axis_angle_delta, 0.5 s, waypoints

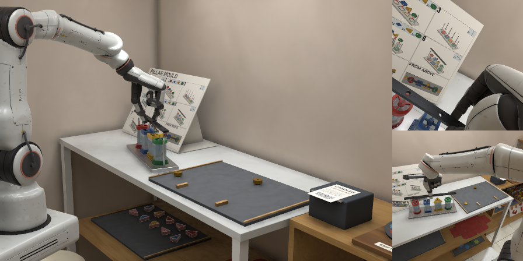R 615 -53 949, 4 -3 -100, 79 -61 5, 4, tips 21 47 176, 23 81 178, 9 64 89, -14 60 80, -31 59 72. Base. Camera -880 -1125 1350, 84 49 -24, 51 -86 0

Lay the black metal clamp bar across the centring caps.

position: 0.1 0.0 -1.6; rotation: -0.53 0.31 -0.79 1.6; gripper: 0.0; thumb: 0.2 1.7 -0.5; index: 0.3 -1.7 -0.6; middle: 0.0 0.0 0.0; ring: 0.0 0.0 0.0; little: 0.1 0.0 0.0
base: 0.0 0.0 0.0
